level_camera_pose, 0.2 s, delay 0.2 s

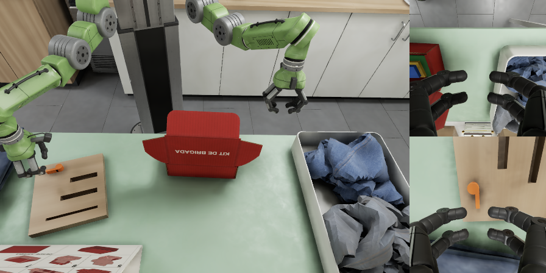R -515 712 440, 0 100 1, 28 1 -96, 28, tips 18 -22 131, 18 22 131, -18 22 130, -18 -22 131. L 271 601 596, 0 97 -24, 100 0 -2, 30, tips 18 23 131, 18 -23 130, -18 -23 130, -18 23 131. Base. Camera 1590, 2 78 62, 100 -3 0
R371678360500600501528501404028t500500500i500500500m500500500r500500500 L568650399500597476600500498030t500500500i500500500m500500500r500500500 B500500500

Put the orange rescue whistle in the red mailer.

R371691360499600499526500403017t500506500i500495500m500495500r500505500 Lt500499500r500499500
